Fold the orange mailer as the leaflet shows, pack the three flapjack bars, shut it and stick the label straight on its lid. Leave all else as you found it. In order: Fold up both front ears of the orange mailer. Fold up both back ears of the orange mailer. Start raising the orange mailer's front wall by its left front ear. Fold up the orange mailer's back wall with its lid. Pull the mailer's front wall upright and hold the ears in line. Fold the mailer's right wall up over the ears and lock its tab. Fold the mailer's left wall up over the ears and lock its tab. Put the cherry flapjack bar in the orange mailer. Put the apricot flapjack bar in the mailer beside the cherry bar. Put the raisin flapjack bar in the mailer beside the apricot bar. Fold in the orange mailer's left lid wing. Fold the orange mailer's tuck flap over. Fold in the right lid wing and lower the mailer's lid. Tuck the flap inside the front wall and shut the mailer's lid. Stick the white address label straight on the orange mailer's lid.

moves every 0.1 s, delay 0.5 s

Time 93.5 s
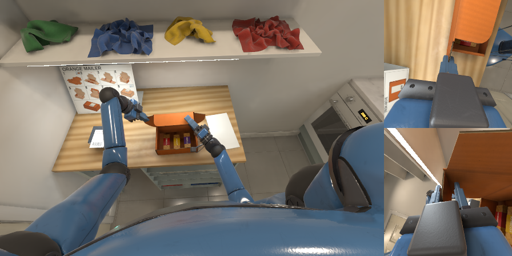C558 R493661366431473568497594535031e551652254 L441670369541590514509511401002e434636285

R524500505509489479500
R506501505522480466500
R499502506527476461500
R499503505527475460500
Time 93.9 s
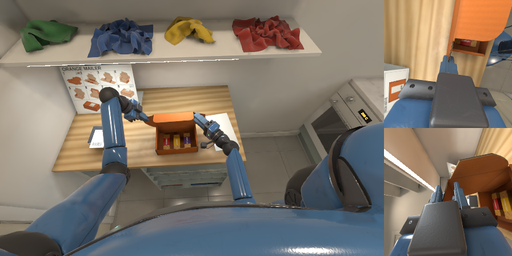C558 R508659367432495573500600507031e552652245 L441670369542590513509510401002e434636285

R500502505527474460500
R500501505526473461500
R500501505525471462500
R500501505524470462500
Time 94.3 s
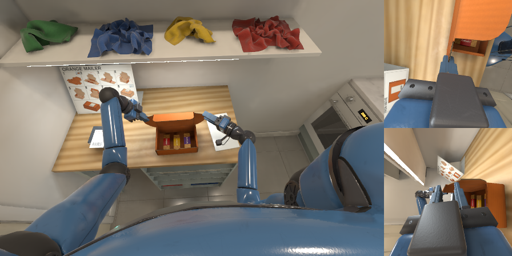C558 R516659369420511559532591527031e550652253 L441670369542590513509510401002e434636285

R500502506522469462500
R500502506519467462500
R500502506516466462500
R499504506512470467500
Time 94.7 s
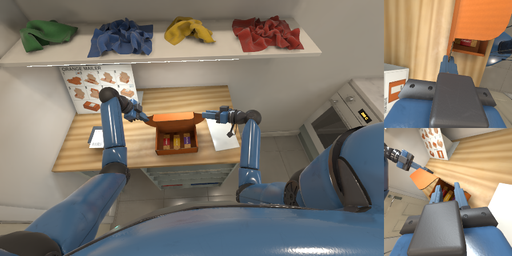C558 R517660371417542536553541574031e553651270 L441670369542590513509510401002e434636285

R495511504504482481500
R492518501498494494500
R491521500495500499500
R492518500494501499468
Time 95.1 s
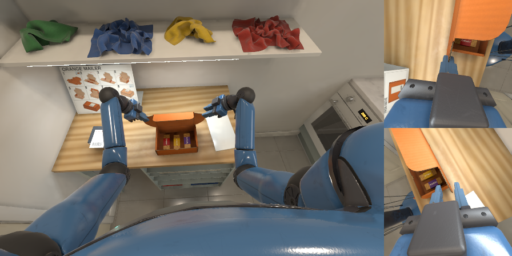C558 R517661373438577518517491598031e552647287 L441670368542590513509510401002e434636285

R495511500
R497504501
hold
hold
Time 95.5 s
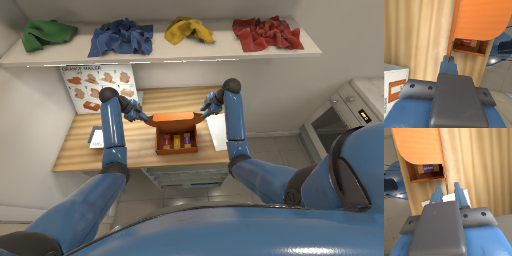C558 R514667375455589509491485598031e548643295 L441670368542590513509510401002e434636285

hold
R500500500
hold
hold
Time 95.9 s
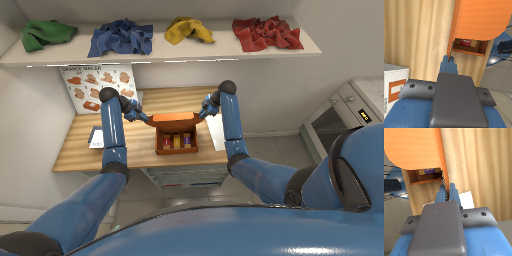C558 R512671375456590506492490599007e546643296 L441670368542590513509510401002e434636285

R501500494500517502500 L501502494500483497500
R501500489500536504500 L502503489500465495500
R498501483500547505500 L505503484501453495500
R495501481499552506500 L509504483501447494500
R491501483499552506500 L512503486501448494500
R488501488499549505500 L513503490500451495500
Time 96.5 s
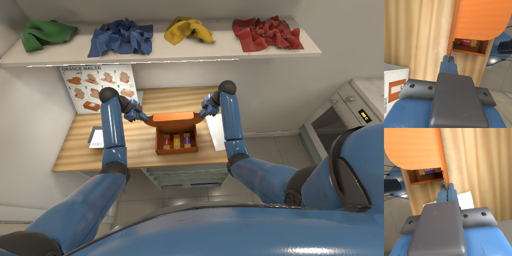C558 R512671375456589507495490599006e546643296 L441670368542590514512510401002e434636285

R485501493499547505500 L515502496500453495500
R483501497499546506500 L517502499500454495500
R483500499500542506500 L516501502501458495500
R484499501502536505500 L515500505504464495500
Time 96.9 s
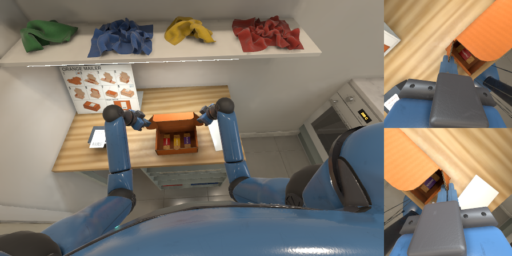C558 R511671368465586537562492578006e547650277 L444671362528586542575508434002e439646266

R489501497508525505500 L511503501509475496500
R496506488516511504500 L505507490517489499500
R503513480522502502500 L502513479524499502500
R506519476526498500500 L500519475527503504500
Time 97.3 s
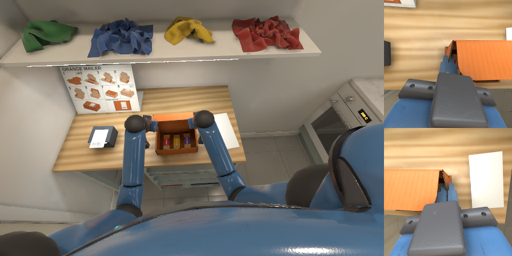C558 R505672365492585552598498518006e545651268 L451671360499585553600502499002e446650255

R506521477526496499500 L498521476527504505500
R503519484521496499500 L498520483523504505500
R502517492517496499500 L499518491517503504500
R502517495516497499500 L499517495515503504500
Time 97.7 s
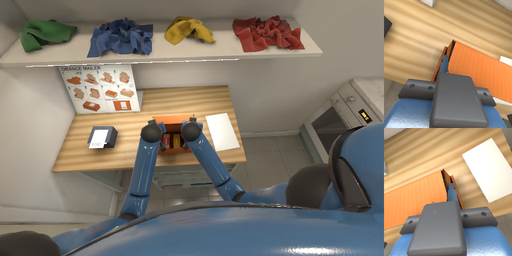C559 R502673361503573568599506489006e546652262 L454673357485574565596494528002e448651246

R502515495514497499500 L499515496514503504500
R502511497511497499500 L500511497511503504500
R502508499510498499518 L501507499509502503500
R502505499507499498500 L502505500506502502500
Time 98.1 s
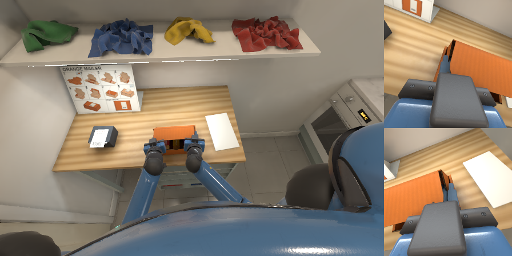C558 R503681354499544590600508497006e560651248 L453681350485544588598492520002e442651222

R501503498504499498500 L502503500504501501500
hold
hold
hold
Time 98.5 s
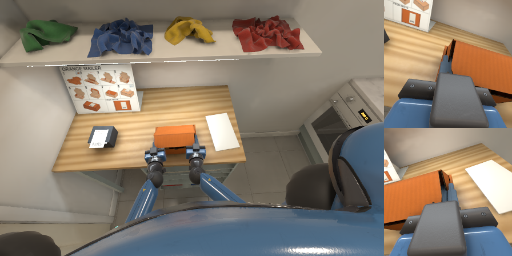C558 R504686352495525597600506503006e565650244 L453686347488525596599494514002e440650216

hold
hold
hold
hold
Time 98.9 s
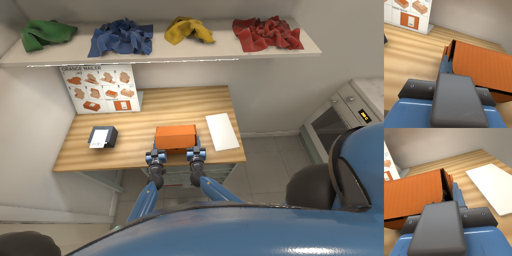C558 R504688351494519598600504505024e565650244 L454688347489520597599494513002e441650216

R500500501
L499498500
R501499500
hold
R500500500 L500499500
R500500498499500500500
R503501486493500499500
R507502472486499498503
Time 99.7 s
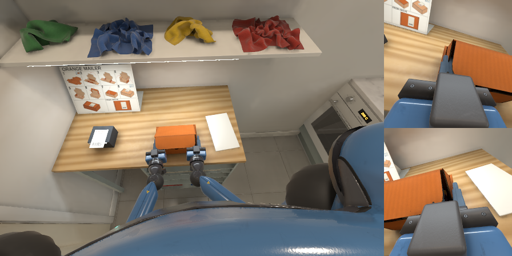C558 R504688351494519598600504505024e565650244 L454688347489520597599494513002e441650216

R515500471481499497500
R522495478480499497507
R524487487483496494500
R524481494486491489505
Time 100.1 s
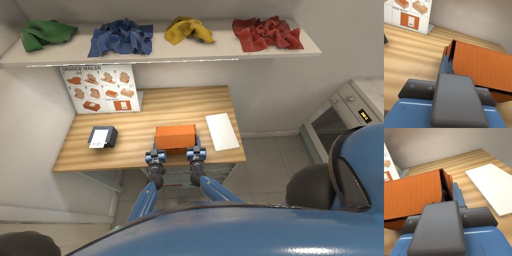C558 R504687351494520598600504505024e565650244 L453688347489520597599494513002e441650216

R518478499490485484500
R510479500493480480500
R506480501493477478504
R501479502493475475500
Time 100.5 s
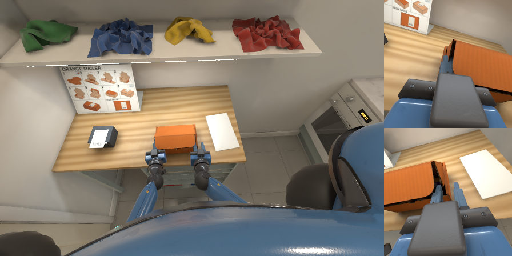C558 R511687340495544589600502505031e574647236 L453688347488520597599494513002e441650216

R496478503493472473505
R485479505493469470500
R473481507492466468504
R461484509491465467500
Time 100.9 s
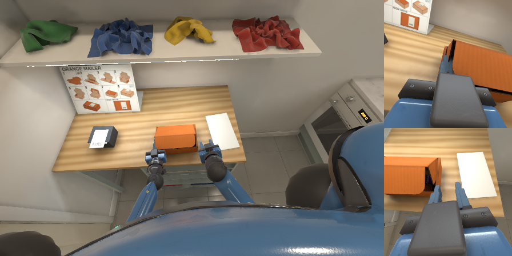C558 R519678339489560579595482527036e571645227 L453688347488520597599494513002e441650216

R453487510491466467500
R447496509493474474500
R444507507496484485500
R459516503498493493500
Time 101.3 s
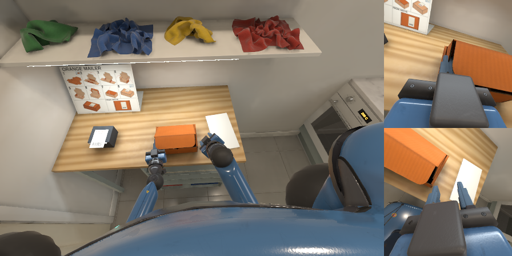C558 R516669340486573566562454564045e563649235 L453687347488520597599494513002e441650217

R482521500 L500498500501500500522
R496517499
R501508499 L501499501
L501499501
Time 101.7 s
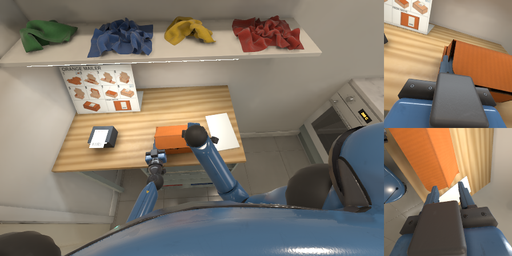C558 R497664344494586551502449586049e546652261 L453688347489520597599494513002e441650216

L500499499500500500500
L499500491496500500500
L498501480491501501500
L497502475488502501500
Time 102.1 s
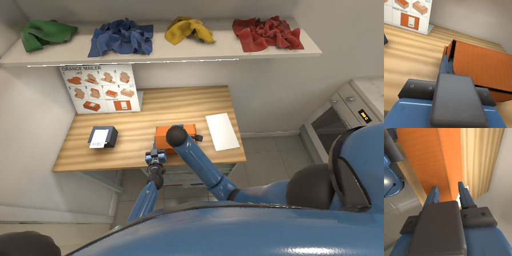C558 R486671345497587549493450587049e541651265 L453687347489520597599495513002e441650216

L494499478487502500500
L490497483486501500500
L487496486487501499507
L483492491486501498500
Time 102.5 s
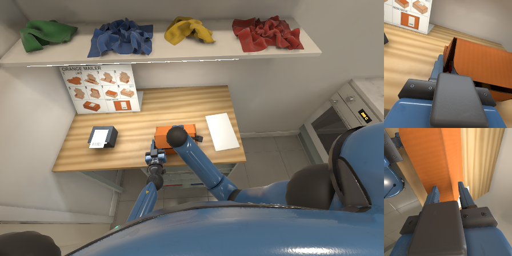C558 R486672345497587549493450587049e541651265 L453687345489522597599495513024e440650215

L479488498485501498515
L480484509483502497500
L483482519480503495510
L486481527477504493500
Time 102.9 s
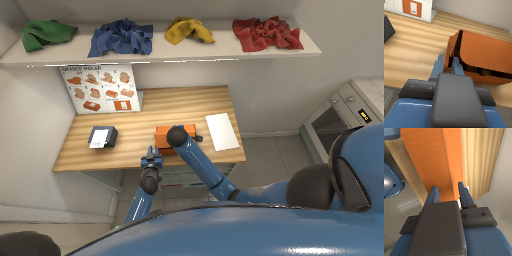C558 R486672345497587550494450587049e541651265 L450687336490540591599498511024e439648207

L487481532475504492510
L491483536474504491500
L495487539473504491507
L503494541475504492500
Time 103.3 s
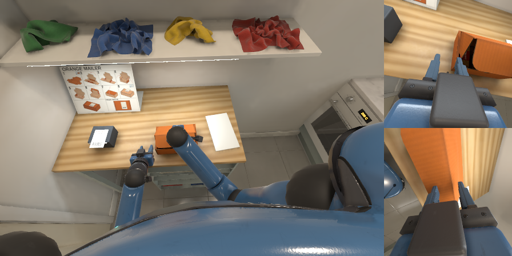C558 R486672345497587550494450587049e541651265 L442682335494560580599497510039e445649209

L511502541478504493506
L517507539482503494500
L519509537484503495500
L521511534486502496504
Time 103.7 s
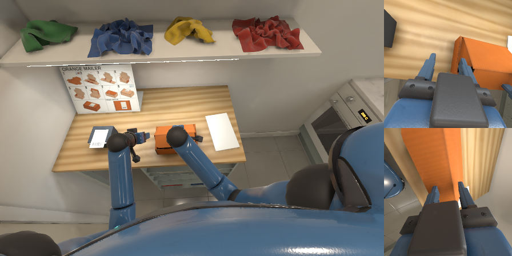C558 R486672345497587550494450587049e541651265 L437674349507584554599488507059e444652243

L527513530488502497500
L535516523492501497500
L542517513496501498500
L546518505
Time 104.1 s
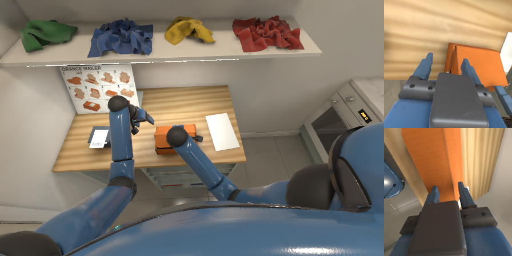C558 R486672345497587549493450587049e541651265 L440674367519596522598479506072e439641277

L548518502
L542515501
L526509500
L512504500
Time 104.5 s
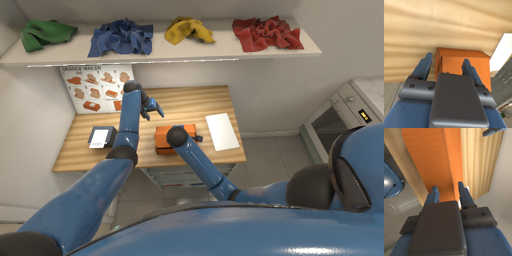C558 R486672345497587549494450587049e541651265 L452680380525597503596475508076e442625298

hold
hold
L499500500
L500500500
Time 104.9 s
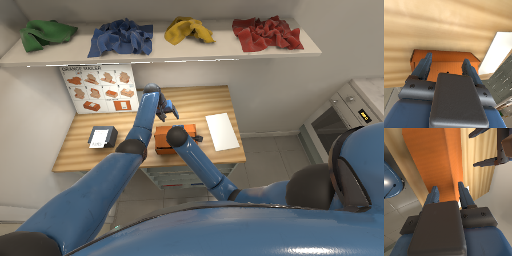C558 R485672345497587550494450587049e541651265 L472687382526597502596474507076e450622301

hold
hold
R499499502 L500513499
R499498505 L500526497
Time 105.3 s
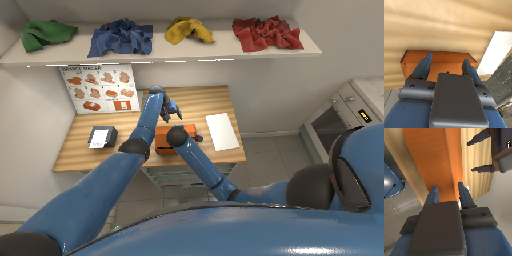C558 R486672345497587549494450587049e541651265 L475688381526597502596474508076e452622301

R499502504 L500526495
R500508501 L500519495
R500511500 L500511496
R500510502 L500503497
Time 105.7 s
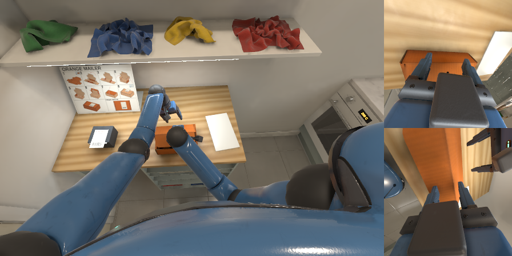C558 R485672345497587549494450587049e541651265 L475689382526597502596474507076e452622301

R500512505
R500513507
R499508510
R499504512
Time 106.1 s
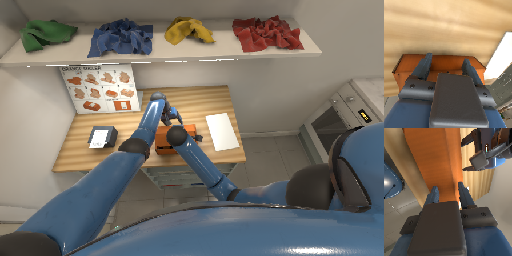C558 R485673346497587549494450587049e541651265 L475699379526597502596474508076e452621301

R500507507
R500512499
R501516495
R501518494
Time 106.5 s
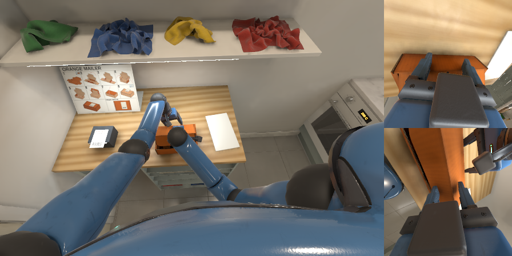C558 R485678348496587549494451587049e541651266 L475699379526597502596474507076e452622301

R501519496 L500500500499500500500
R501520496498500500518
R501517491487500499500
R501511486477500499500
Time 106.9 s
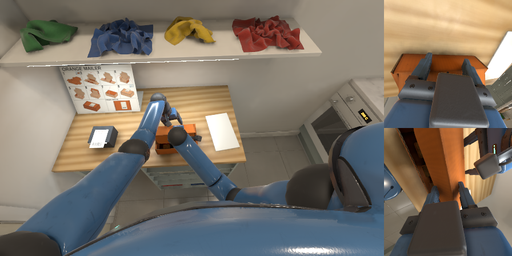C558 R485681350497587550493450587050e541651266 L475699379526597502596474507076e452622301

R501508489476500499500
R500509493480500498500 L500500500
R500510496486500499500
R500511497490500499500
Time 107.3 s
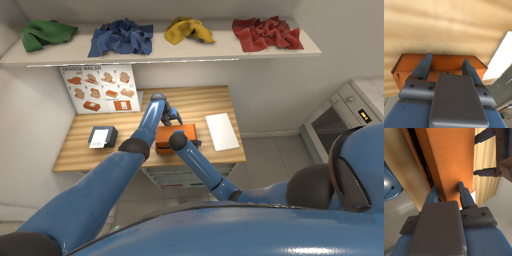C558 R485689347497588547493453588050e543652264 L475699379526597502596474508076e452621302

R501509498494500499500
R500506499
R500503499
hold
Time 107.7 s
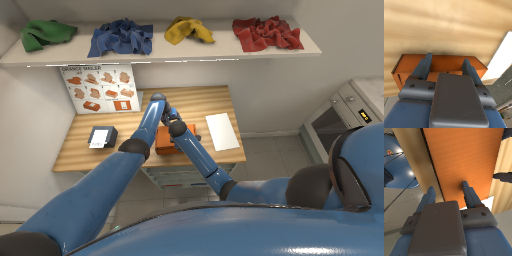C558 R485693343499598517493483598068e537650272 L475700379526597501596474508076e452622301

hold
R500494499502500502500 L500491500496500501500
R500487499504500504500 L500481500491500501500
R500482500505500504500 L501476501489500501500
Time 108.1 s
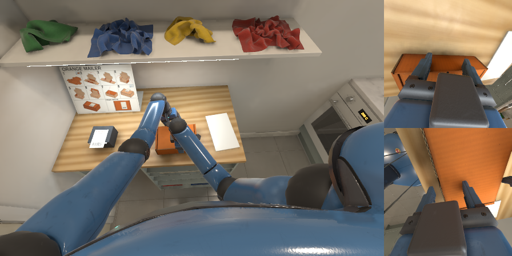C558 R486696343500599511492489599068e535649275 L475700379526597502596474508076e452622301

R500482501504501504494 L500477500489500501500
R499483505502507505500 L497478501492500502500
R498484509499515506485 L491482504497501502493
R497487512496521507500 L479495510504502504500
R496492515493525507476 L467509517511504506486
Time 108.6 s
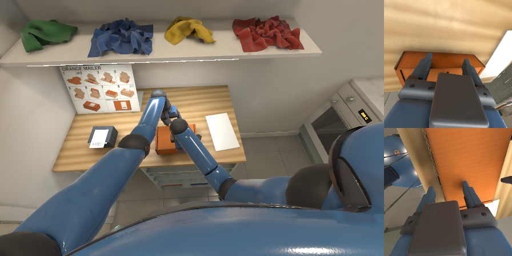C558 R486693343497599514493486599068e537649273 L475696379525597495597476509076e453617305

R496496516491527506500 L458516522515505507500
R496496517490529506490 L452517525517505508487
R496496518489530507500 L446516526519504510500
R497496518489530507489 L443513527522503511490
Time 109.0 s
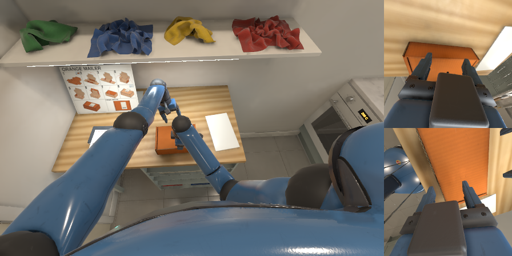C558 R485686345491598517505483598066e537649273 L473687380523596485597479511076e453602315

R497497518489530507500 L440509523524502513500
R496497517489530507490 L437504517525501516489
R496496517489531507500 L435497508525502520500
R497496517490531507489 L435489499524503525490
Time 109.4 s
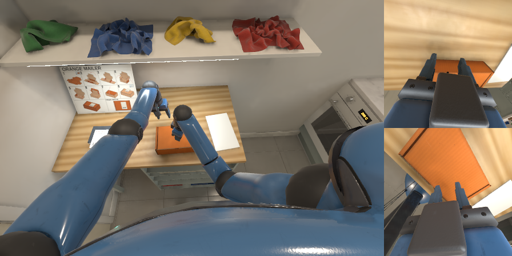C558 R484683352487599509545498589032e534647282 L456692389512599503599488501052e447609311

R497496518490530507500 L437482491522505530500
R497497517490529507500 L441475484520507534500
R498498511493519505500 L445470477519509538500
L451468472518512539500
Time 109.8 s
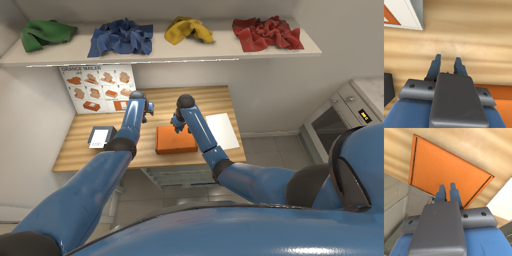C558 R482682360478598500579518558010e532643291 L430696399494593536600508497031e440623300

R500499500500501500500 L462470468517513535500
L470474465516513529500
L478480465513511522500
L483485466511508516500
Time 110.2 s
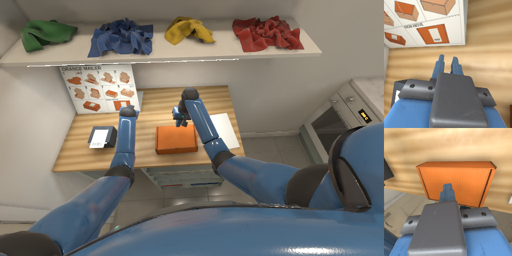C558 R481681368467595497594533513000e532640298 L402689396464567565587549498021e437639280

R500500500 L487488469509507513500
L491489471507506511500
L490490459508506512500
L486491444509507515500
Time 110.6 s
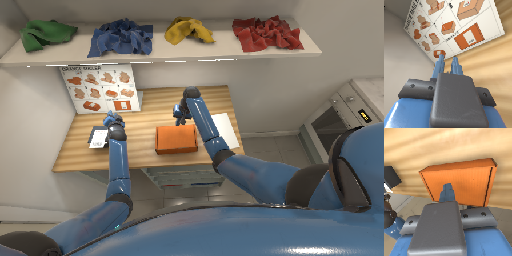C558 R480681369466594497594534507000e532640299 L385677383454525585552586503021e437648259

L487501436505507517500
L491512437499506517500
L496523445493505514500
L500530455489505511500
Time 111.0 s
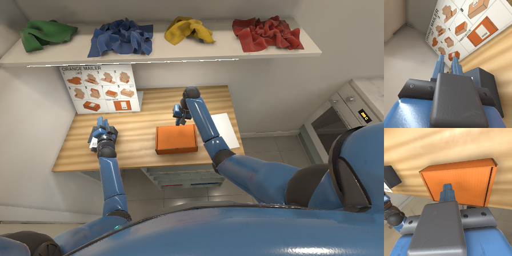C558 R480681369466594497594534507000e532640298 L379672370461505592533594510021e438651247

L501524471491503507500
L500514486495501504500
L499505495
hold
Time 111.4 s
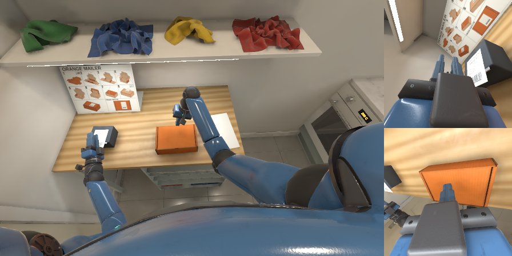C558 R480680369466594497594534507000e532640299 L374673344471491595512599513021e445652235

hold
hold
L499512502
L497524504
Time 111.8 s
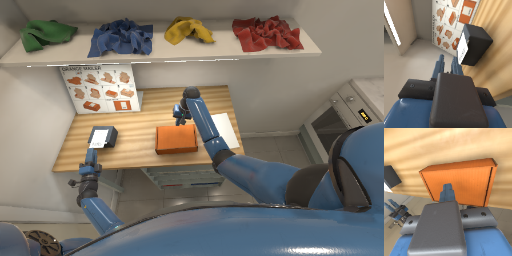C558 R480681369466594497594534507000e532640298 L374682330477500597500600500021e449652231

L496527508
L496524510
L496514511
L497503513
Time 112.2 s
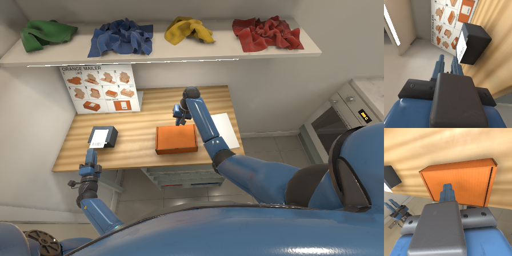C558 R480681369466594497594534507000e532640298 L374683330477500597500600500021e449652231

L497498516
L497499516500500500493
L497499512
L498500507
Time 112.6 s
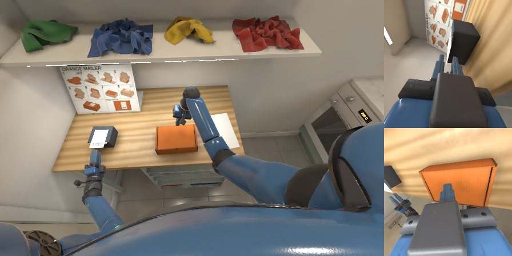C558 R480681369466594497594534507000e532640298 L373694333477500597500600500021e442652236

hold
L500500501
L500500500499500500486
hold
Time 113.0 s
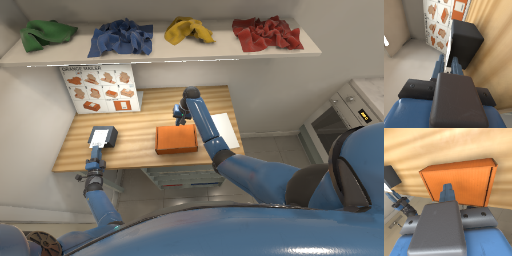C558 R480681369466594497594534507000e532640298 L371694340477500597500600500021e437652240

hold
hold
L500501500500500500500
hold
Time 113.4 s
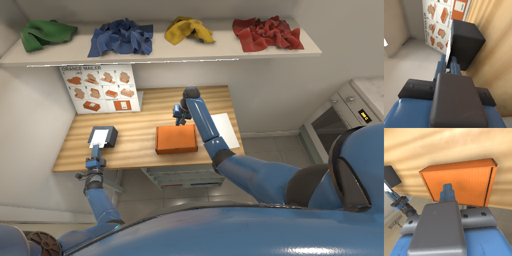C558 R480681369466594497594534507000e532640298 L371694342477500597500600500007e436651241

hold
L500484500
L502469501
L509470505499501500500
L519480511498501499500
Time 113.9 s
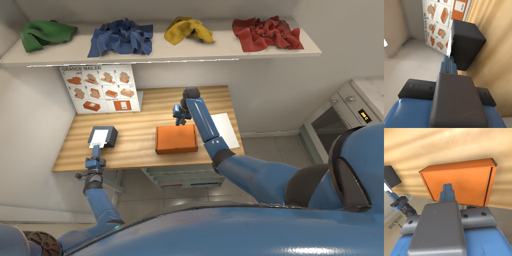C558 R480681369466594497594534507000e532640298 L370694342477500597500600500000e436651241

L530488517497501499500
L539493520496501500500
L549496520495500500500
L557496517494499500500
